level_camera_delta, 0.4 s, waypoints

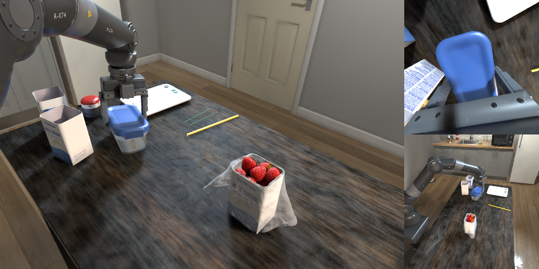R -211 409 665, -5 99 -10, 88 9 47, 97. Camera 483, 1 57 82, 100 -2 0

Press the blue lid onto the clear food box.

R499507496511499494490
